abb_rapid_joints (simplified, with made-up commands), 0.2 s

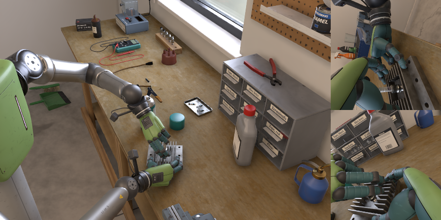R joints 57 20 -86 89 9 -16 128, 538 171 35, -11 91 -40, 99 12 1, 79, tips 15 2 124, 24 96 126, 7 96 125, -10 43 56, -22 42 51. L joints 31 55 -37 120 53 -55 -32, 530 209 63, 51 15 -84, -34 94 -3, 72, tips 15 -3 125, 23 -88 125, 6 -90 125, -10 -41 66, -21 -39 60. Camera 682 -644 887, -13 79 -60, 99 16 -1
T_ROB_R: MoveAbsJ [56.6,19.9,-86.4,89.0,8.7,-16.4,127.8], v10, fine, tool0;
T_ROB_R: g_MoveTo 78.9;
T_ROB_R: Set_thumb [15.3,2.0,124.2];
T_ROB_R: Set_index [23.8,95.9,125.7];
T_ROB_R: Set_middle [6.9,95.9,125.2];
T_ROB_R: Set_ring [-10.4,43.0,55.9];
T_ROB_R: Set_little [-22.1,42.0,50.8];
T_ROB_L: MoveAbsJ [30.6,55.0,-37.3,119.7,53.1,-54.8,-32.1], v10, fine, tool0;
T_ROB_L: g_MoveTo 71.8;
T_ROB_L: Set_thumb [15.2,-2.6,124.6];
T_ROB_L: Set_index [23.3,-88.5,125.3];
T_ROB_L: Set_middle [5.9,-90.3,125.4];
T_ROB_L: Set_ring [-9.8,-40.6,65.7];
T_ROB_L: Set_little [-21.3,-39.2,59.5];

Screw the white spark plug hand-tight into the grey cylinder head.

T_ROB_R: MoveAbsJ [56.7,19.9,-86.5,88.9,8.9,-16.4,127.8], v10, fine, tool0;
T_ROB_R: g_MoveTo 63.9;
T_ROB_R: Set_thumb [15.1,12.5,124.5];
T_ROB_R: Set_index [23.6,90.3,126.2];
T_ROB_R: Set_middle [6.5,90.4,125.5];
T_ROB_R: Set_ring [-10.8,42.5,55.6];
T_ROB_R: Set_little [-21.7,42.0,50.7];
T_ROB_L: MoveAbsJ [33.3,53.3,-36.5,117.0,57.8,-60.0,-27.3], v60, fine, tool0;
T_ROB_L: g_MoveTo 50.2;
T_ROB_L: Set_thumb [15.2,-14.7,124.5];
T_ROB_L: Set_index [23.3,-75.7,125.3];
T_ROB_L: Set_middle [5.9,-78.2,125.3];
T_ROB_L: Set_ring [-9.8,-40.0,66.4];
T_ROB_L: Set_little [-21.1,-39.2,59.7];
